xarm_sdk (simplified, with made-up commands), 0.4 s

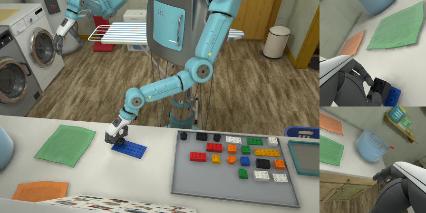R 476 -308 282, 0 0 -100, 100 0 0, 96, tips 15 -12 123, 21 106 124, 4 106 125. L 560 138 35, 0 0 -100, -99 10 0, 9, tips 18 -30 107, 18 -62 109, 6 -45 63. Base. Camera 823 729 794, -48 -56 -68, -73 68 -5
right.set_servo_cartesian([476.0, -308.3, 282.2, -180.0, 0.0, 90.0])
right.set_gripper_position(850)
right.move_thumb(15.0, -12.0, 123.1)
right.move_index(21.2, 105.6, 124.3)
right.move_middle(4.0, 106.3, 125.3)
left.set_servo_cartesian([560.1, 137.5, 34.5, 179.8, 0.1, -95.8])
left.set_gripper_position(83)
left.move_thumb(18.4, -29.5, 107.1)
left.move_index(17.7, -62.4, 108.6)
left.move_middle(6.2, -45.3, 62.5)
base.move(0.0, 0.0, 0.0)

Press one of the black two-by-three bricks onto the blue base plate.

right.set_servo_cartesian([476.0, -308.2, 282.2, -180.0, 0.0, 90.0])
left.set_servo_cartesian([562.3, 139.1, 27.3, 180.1, 0.1, -96.7])
left.set_gripper_position(0)
left.move_thumb(17.4, -34.1, 104.5)
left.move_index(18.7, -56.0, 105.1)
left.move_middle(6.3, -44.6, 63.2)
base.move(-0.1, 0.1, 0.0)
